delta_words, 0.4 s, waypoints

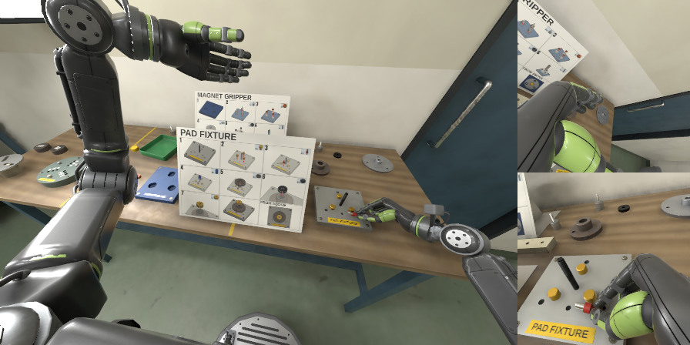R 338 495 319, -73 66 20, 27 0 96, 0, tips 17 38 124, 16 53 126, 6 44 65, -9 41 58, -21 40 53. L -31 55 390, 99 7 -8, -4 -42 -91, 96, tips 15 12 123, 21 -106 124, 4 -106 125, -13 -107 122, -28 -104 102. Base. Head 10 44. Camera 1430, 0 69 72, 100 0 0

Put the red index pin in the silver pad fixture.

R right 13 down 2 near 12 tipaway 0t499507498i501494498m500500500r499502500l500500500 L right 0
